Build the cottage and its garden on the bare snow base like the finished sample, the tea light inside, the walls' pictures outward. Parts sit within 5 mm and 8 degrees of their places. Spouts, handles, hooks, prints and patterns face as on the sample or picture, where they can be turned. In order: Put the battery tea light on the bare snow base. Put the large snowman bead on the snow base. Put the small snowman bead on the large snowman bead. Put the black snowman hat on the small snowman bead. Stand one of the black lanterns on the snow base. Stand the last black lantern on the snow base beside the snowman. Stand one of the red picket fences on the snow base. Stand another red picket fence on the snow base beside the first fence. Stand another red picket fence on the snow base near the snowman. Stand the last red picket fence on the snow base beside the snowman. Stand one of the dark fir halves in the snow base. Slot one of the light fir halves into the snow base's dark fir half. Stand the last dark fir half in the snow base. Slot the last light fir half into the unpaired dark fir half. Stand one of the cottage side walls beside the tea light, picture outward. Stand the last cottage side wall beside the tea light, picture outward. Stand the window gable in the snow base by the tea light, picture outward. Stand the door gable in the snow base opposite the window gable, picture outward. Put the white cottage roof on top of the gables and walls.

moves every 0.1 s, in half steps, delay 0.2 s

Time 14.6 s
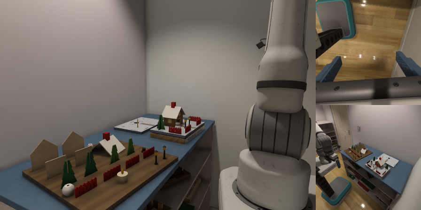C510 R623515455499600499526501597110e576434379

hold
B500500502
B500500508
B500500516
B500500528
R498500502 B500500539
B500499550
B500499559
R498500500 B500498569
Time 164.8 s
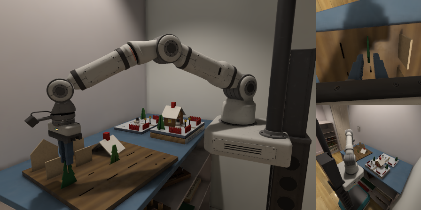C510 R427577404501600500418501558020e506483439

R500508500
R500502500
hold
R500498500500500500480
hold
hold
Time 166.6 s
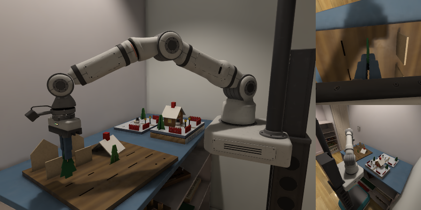C510 R427566405501600500418500558004e509474442

R511440613500498500500
R511462623
R512476629
R511490631502498498500
R511498631
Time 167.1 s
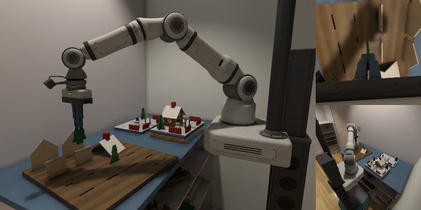C510 R430549433500600499417501556004e515457458

R511506631500498500500
R511508631500496500500
R511512631
R509516631
R511520631502498500500
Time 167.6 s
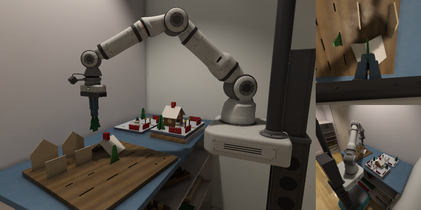C510 R433549467501600499416501554004e518451474

R511520631
R512520629500498500500
R512520629500498500500
R512522629
R512520629502498500500
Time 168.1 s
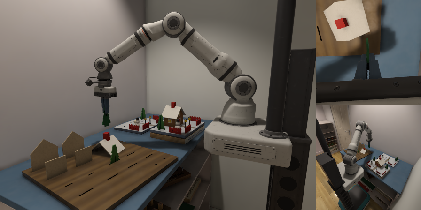C510 R437555502501600499415501553004e518452491

R512520629502496500500
R511520631
R511520631500498500500
R512520629
R512522627502498500500
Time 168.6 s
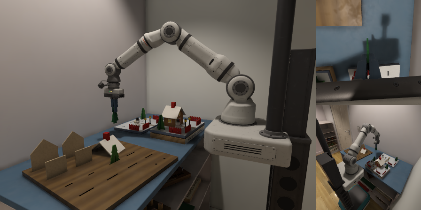C510 R440560536500600499414501551004e517460508

R510526625502498500500
R510536608
R507546585500498500500
R504544548
R502534519
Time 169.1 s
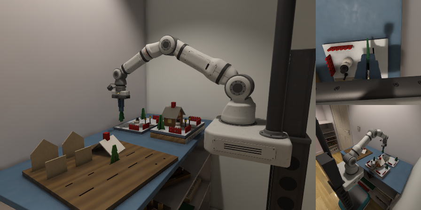C510 R443568567501600499413501550004e516474524

R502518502
hold
hold
R500500500
hold
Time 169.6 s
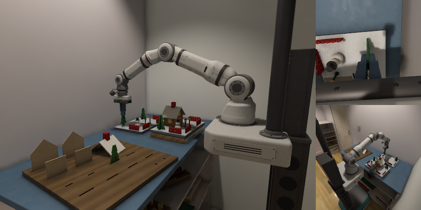C510 R443574571501600499413501549004e515477526

R500506500
R500512500
R500512500
R500508500
R500508500
R500510498
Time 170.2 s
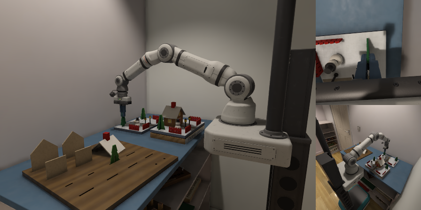C510 R443576572501600499413501549004e514478527

R500512500
R500514500
R500516500
R500516500
R500512500
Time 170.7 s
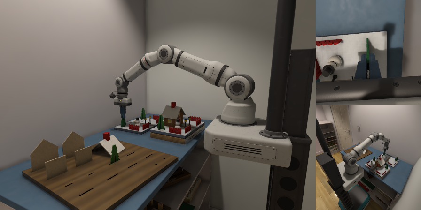C510 R443579572501600499413501549004e514480527

hold
hold
R500510500500500500516
hold
hold
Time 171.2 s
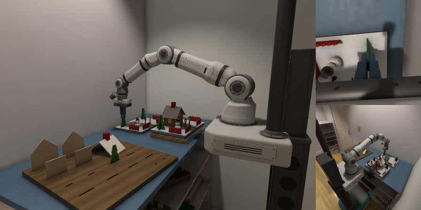C510 R443580571501600499413501549004e514480527

hold
hold
hold
hold
hold
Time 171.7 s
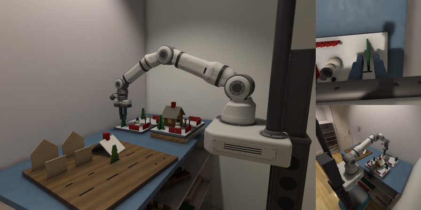C510 R443581571501600499413501549020e513481527

R502486500
R500468498
R501442496
R503424486
R505426456500502500500
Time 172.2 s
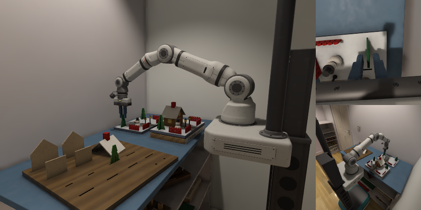C510 R443575571501600499413501549020e515477526

R509440420
R511462392500502500500
R510482377500502500500
R511498371500504500500
R511504371
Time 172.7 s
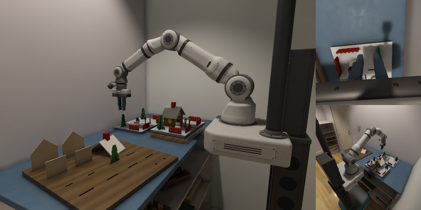C510 R445562550500600500413500550020e519460513

R513506372498502500500
R513506372498504500500
R513508372
R511508369
R511506371498502500500
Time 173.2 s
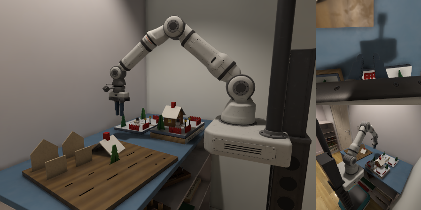C510 R448563516500600500415500553020e521450496

R511506371498504500500
R513506372
R513506372500504500500
R513508372
R511508371
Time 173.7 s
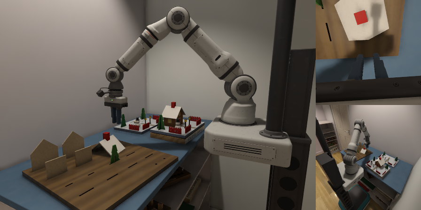C510 R451565482500600500417500555020e522446480

R511508371498502500500
R512508374498504500500
R512512386
R510518406500502500500
R504524442
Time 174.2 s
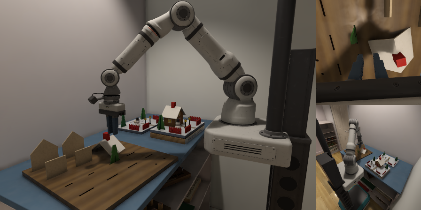C510 R453568450501600500418500557020e522448463

R502524472
R502516492498500500500
hold
hold
hold
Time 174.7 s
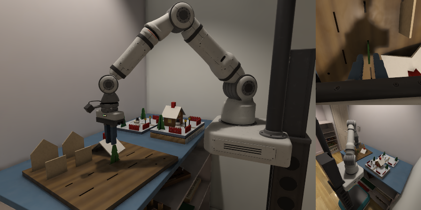C510 R454572441501600500418501558020e520450459

hold
R500510500
R500522500
R500542500
R500554500
R500556500
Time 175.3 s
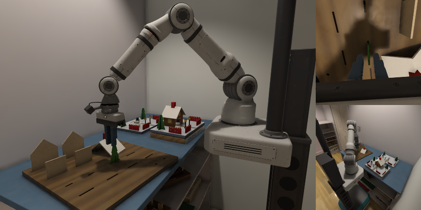C510 R454575441501600500418501558020e518453458

R500548500
R500532500
R500518500
hold
R502502500
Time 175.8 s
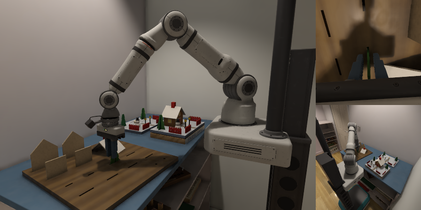C510 R454587441501600500418501558020e514459457

R502500500500500500480
hold
hold
hold
hold
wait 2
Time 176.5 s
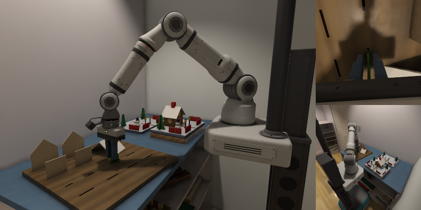C510 R454588441501600500418501558009e513459457

hold
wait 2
R500480500
R500460500
R501436506500502500500
R499420516500506500500
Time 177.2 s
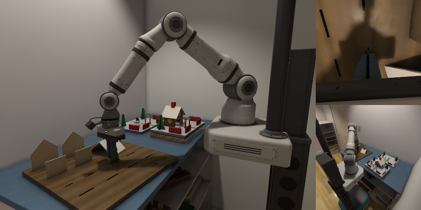C510 R454585441501600500418501558004e515457457

R495408544500514500500
R493406574500524500500
R489422602500532500500
R485442618500538498500
R484462625500540498500
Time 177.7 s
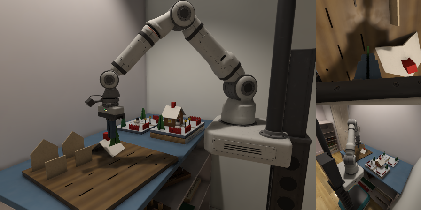C510 R453564453500600500426500568004e524445467

R485472630502540500500
R486482632502540500500
R486488632500542500500
R484496632500542500500
R484498632502542500500
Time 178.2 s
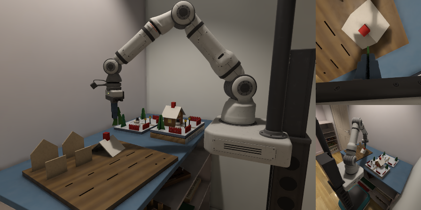C510 R450555486501600499456501590004e525444483

R484500632502542500500
R484500632502542500500
R484502634500542500500
R484502632500542500500
R486502632502542500500
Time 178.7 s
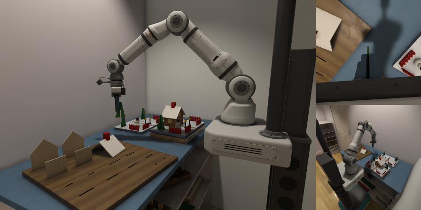C510 R446555521501600499493501600004e522450500

R486500632502542500500
R484500632502542500500
R485502630500542500500
R486510616500538500500
R490516596502530502500
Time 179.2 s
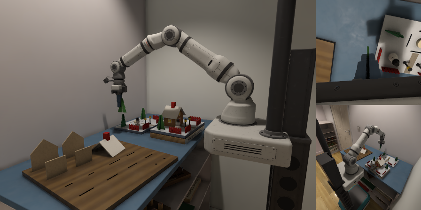C510 R442555556501600499531500595004e518464518

R493524560502518500500
R497526526502508500500
R499518506
hold
hold
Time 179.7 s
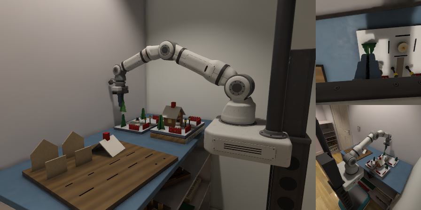C510 R440561573500600500549500587004e515475526

hold
R500506500
R500512500
R500514500
R500510498
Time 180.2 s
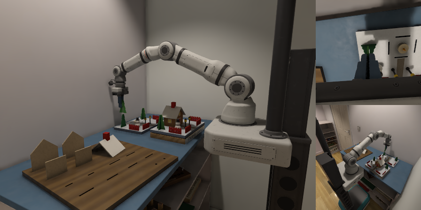C510 R440562573500600500549500587004e515476526

R500514498
R500520500
R500534500
R500546500
R500548500
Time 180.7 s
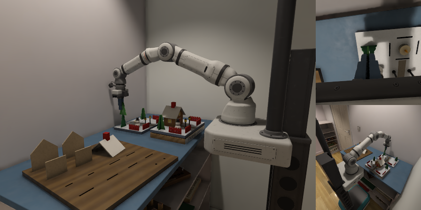C510 R440566573500600500549500587004e514478526

R500542498
R502542498
R502548500
R500552500
R500550500
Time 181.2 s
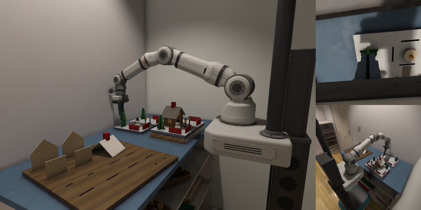C510 R440576573500600500549500587004e513483527

R500540498
R502526498
R502516500
hold
hold
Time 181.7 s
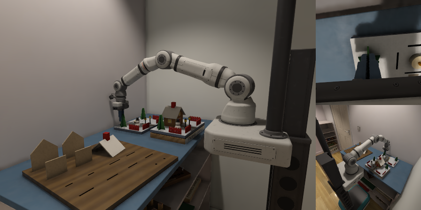C510 R440585573500600500549500587004e511487528

R500510500500500500516
hold
R500508500
hold
hold
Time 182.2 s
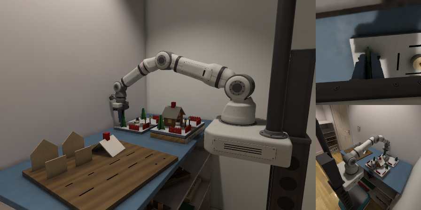C510 R440586573501600499549500587019e511488528

hold
hold
hold
R502484500
R502466500
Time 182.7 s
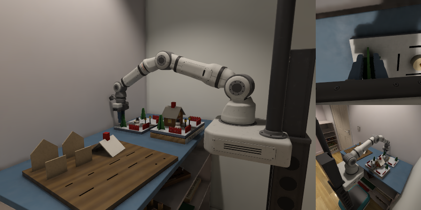C510 R440586573500600500549500587020e511487528

R500438500
R500414498
R501396496
R501396488500498500500
R496424460500488500500
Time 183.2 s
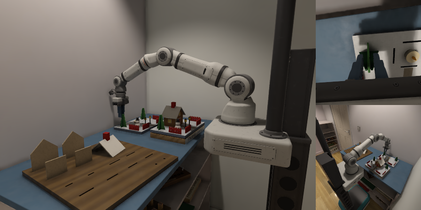C510 R440572573500600500549500587020e514478526

R493458427500476500500
R490488394500466500500
R490504375500460500500
R489512369500458500500
R487514368500458500500
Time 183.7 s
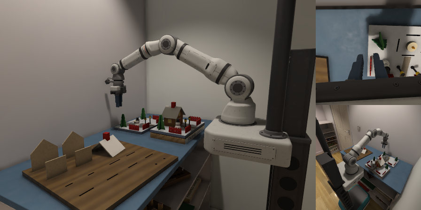C510 R438558556500600500531500595020e516465514

R487514368498458498500
R487512366498458498500
R487512368500460500500
R489512369500460500500
R489512369498458500500
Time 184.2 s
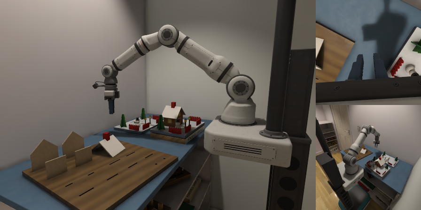C510 R435562521501600500493500600020e514459497

R487514368498458500500
R487514368500458500500
R487514366500458500500
R487512368498458500500
R489512369498460500500
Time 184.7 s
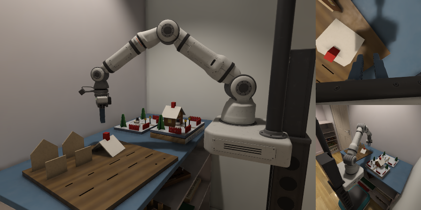C510 R431565487501600500456500590020e511460480

R489512369500460502500
R488514371500460500500
R488516383498462500500
R490524404498468500500
R495526438498480502500
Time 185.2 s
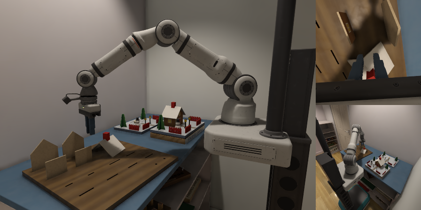C510 R427569452501600500427500568020e507466463

R498526469500490500500
R500516492
hold
R500498500
hold
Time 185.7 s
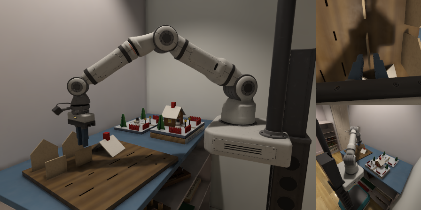C510 R426575441501600500418501558020e505471458

hold
hold
R500510500
R500524500
R500538500
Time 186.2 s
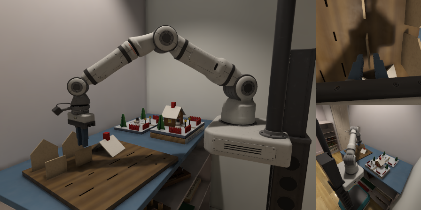C510 R426575441501600500418501558020e505471458

R500544500
R500534500
R500518500
R502506500
hold
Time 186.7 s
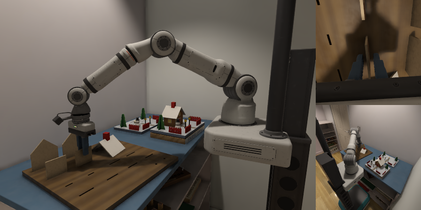C510 R426584441501600500418501558020e503476458

hold
R500500500500500502480
hold
hold
hold
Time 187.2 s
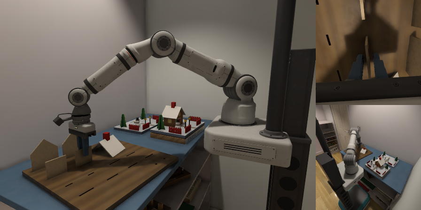C510 R426584441500600500418500558013e503475458

hold
hold
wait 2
R500480500
R500458500
R501434504500502500500
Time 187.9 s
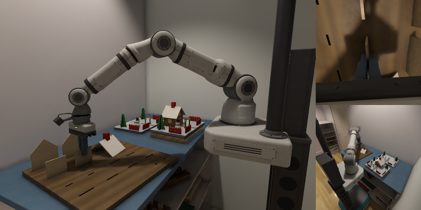C510 R426583441500600500418500558004e503474458

R505416513500504500500
R510404539500510500500
R518400569500516498500
R524416597500524498500
R527436612500528500500
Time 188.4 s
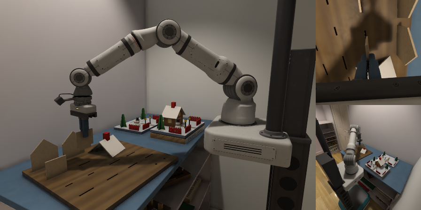C510 R428561449500600500423500563004e511461463

R529458623500532500500
R532472627500532500500
R532486631500534500500
R532494631500534498500
R532500631500534498500
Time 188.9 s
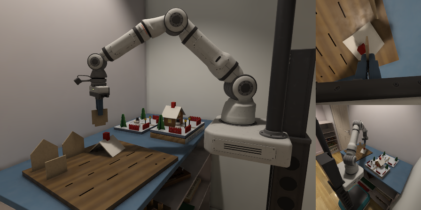C510 R436550481500600499443501582004e519449479

R532504629502532500500
R532508629502532500500
R534512630500532500500
R532516631500534500500
R532516631502534500500
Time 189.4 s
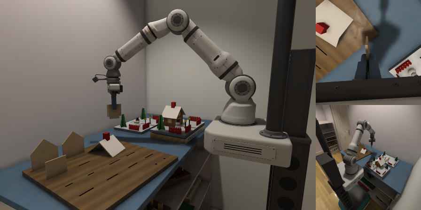C510 R445552515500600499471501596004e524447495

R532514629502532500500
R532514629500532500500
R532516629500534498500
R532516631502534498500
R532516629502532500500
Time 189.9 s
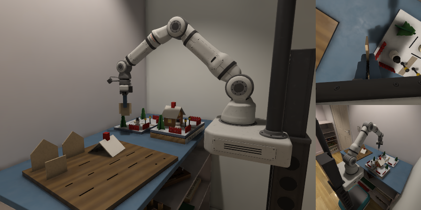C510 R454556549500600499501501600004e526451512

R532514629500532500500
R532518629500534500500
R532522629502534500500
R533532625502532500500
R530542619500530500500
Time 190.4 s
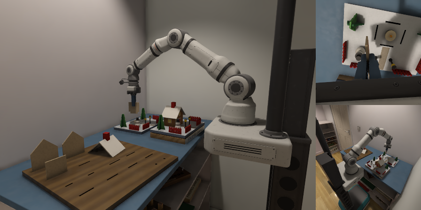C510 R462561583500600499531501595004e528462530

R523560597500524500500
R516570569502518500500
R509560537502510500500
R503540513
R502518502
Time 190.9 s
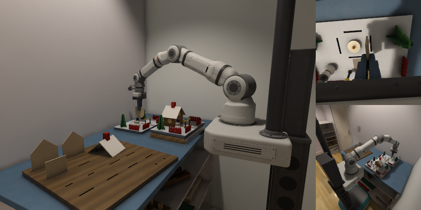C510 R468576605500600499549501587004e528480544

hold
hold
hold
R500506500
R500514500
R500514500
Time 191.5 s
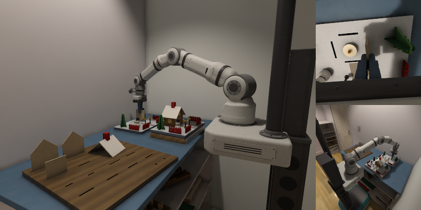C510 R468578606500600499549501587004e527481544

R500508500
R500506500
R500510500
R500514500
R500516498
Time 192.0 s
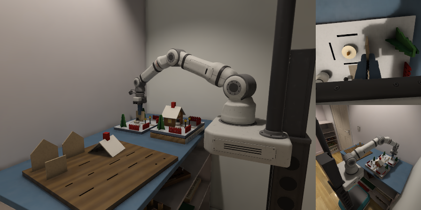C510 R468581606500600499549501587004e527483545

R500516500
R500516500
R500512500
hold
hold
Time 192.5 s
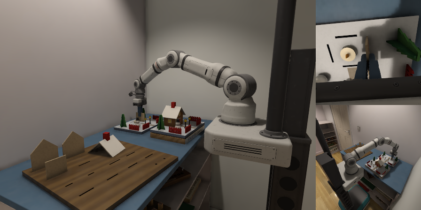C510 R468584606500600499549501587004e526485545

R500508500500500500517
hold
hold
hold
R502498498
hold
